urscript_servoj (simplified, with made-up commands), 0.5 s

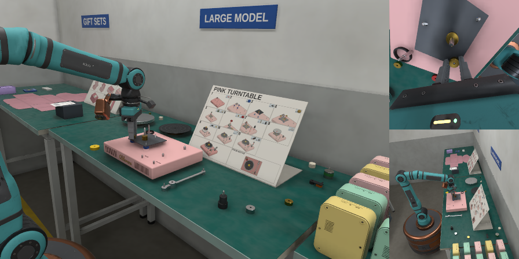R joints -48 -13 120 0 72 -125, 361 339 82, 0 1 -100, -12 -99 -1, 23. Base. Camera 579 -756 460, 2 95 -30, 100 -1 3
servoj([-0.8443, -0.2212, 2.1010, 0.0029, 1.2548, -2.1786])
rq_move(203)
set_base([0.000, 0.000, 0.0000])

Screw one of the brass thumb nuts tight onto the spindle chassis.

servoj([-0.8492, -0.2191, 2.0997, -0.0050, 1.2575, -0.9624])
rq_move(255)
